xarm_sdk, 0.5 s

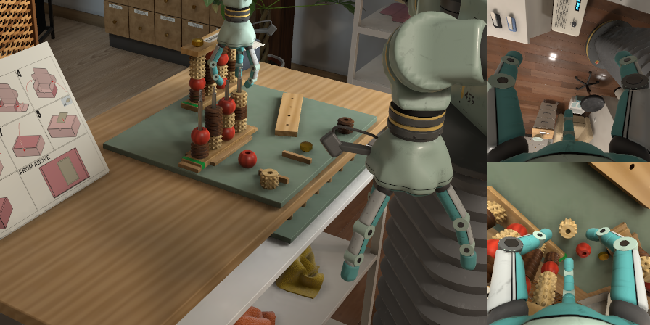R 385 -672 100, 0 1 -100, 36 93 0, 61, tips 0 -38 147, 33 19 146, -33 19 146. L 390 356 310, 0 0 -100, 0 -100 0, 142, tips 0 82 147, 71 -41 147, -71 -41 147. Base. Camera 731 1064 826, -19 -86 -48, -98 19 3
right.set_servo_cartesian([385.2, -671.7, 99.9, 179.8, -0.3, 159.0])
right.set_gripper_position(363)
right.move_thumb(0.0, -37.8, 146.7)
right.move_index(33.4, 19.3, 146.2)
right.move_middle(-33.4, 19.3, 146.1)
left.set_servo_cartesian([390.1, 356.5, 310.4, -179.9, 0.1, 0.0])
left.set_gripper_position(850)
left.move_thumb(0.0, 82.0, 146.6)
left.move_index(71.1, -41.0, 146.5)
left.move_middle(-71.1, -41.0, 146.5)
base.move(0.0, 0.0, 0.0)

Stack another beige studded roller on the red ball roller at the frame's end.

right.set_servo_cartesian([384.4, -674.4, 67.3, 179.9, 0.0, 158.7])
right.move_thumb(0.0, -38.1, 146.8)
right.move_index(33.6, 19.2, 146.1)
right.move_middle(-33.4, 19.5, 146.0)
left.set_servo_cartesian([389.7, 356.7, 309.9, -180.0, 0.1, 0.0])
base.move(0.2, -0.1, 0.0)
